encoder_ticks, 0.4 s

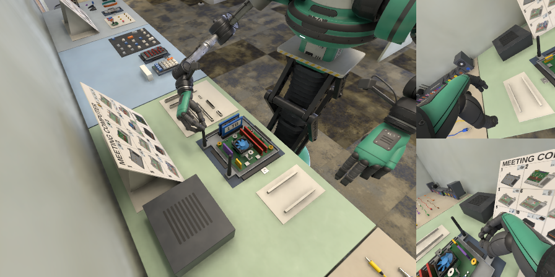R joints 28 37 -31 85 86 -48 11, 534 -109 123, -15 75 -64, 98 20 1, 1, tips 16 38 124, 26 54 125, 4 56 125, -10 41 57, -21 40 52. L joints -6 57 12 129 49 -79 26, 413 328 212, 0 -1 -100, -100 1 0, 68, tips 15 -5 125, 23 -88 126, 6 -89 126, -10 -40 66, -21 -39 59. Torso joints 379. Base. Camera 846 295 703, -39 -47 -79, -72 69 -5
2363,2464,1701,3016,3027,1502,2173,1,16,38,124,26,54,125,4,56,125,-10,41,57,-21,40,52,1976,2702,2188,3519,2608,1153,2349,68,15,-5,125,23,-88,126,6,-89,126,-10,-40,66,-21,-39,59,379,0,0,2048

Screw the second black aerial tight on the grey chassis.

2284,2500,1700,3147,2791,1628,2476,0,20,76,104,19,35,116,5,37,114,-10,43,56,-21,41,51,1977,2702,2188,3518,2608,1153,2349,68,15,-5,125,23,-88,126,6,-89,126,-10,-40,66,-21,-39,59,379,0,0,2048
